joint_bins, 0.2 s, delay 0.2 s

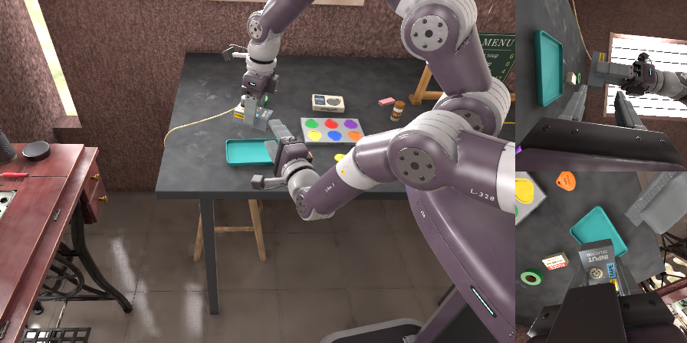R joints 49 39 3 98 6 37 159, 365 -513 125, 8 1 -100, 53 84 5, 49. L joints -57 66 22 66 -27 -67 -84, 338 -416 129, 14 -99 1, -10 -1 99, 51. Torso joints 697. Camera 547 244 660, -19 -70 -69, -98 21 5

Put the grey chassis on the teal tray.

124 134 132 127 120 122 105 107 129 124 131 133 127 125 127 137 128
